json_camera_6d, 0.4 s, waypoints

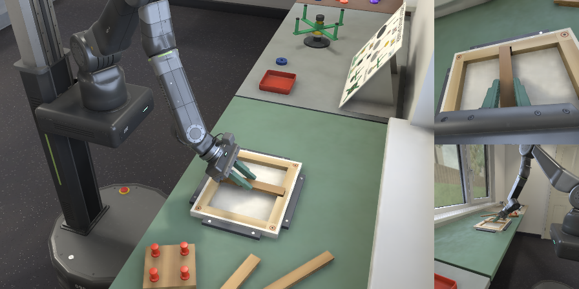R 87 100 1222, 74 62 28, -34 70 -63, 24. Base. Camera 856, -1 -79 -61
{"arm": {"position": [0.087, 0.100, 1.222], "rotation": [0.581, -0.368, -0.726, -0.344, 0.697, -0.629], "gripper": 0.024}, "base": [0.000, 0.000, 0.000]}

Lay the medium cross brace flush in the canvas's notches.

{"arm": {"position": [0.087, 0.104, 1.221], "rotation": [0.563, -0.395, -0.726, -0.341, 0.688, -0.640], "gripper": 0.000}, "base": [0.000, 0.000, 0.000]}
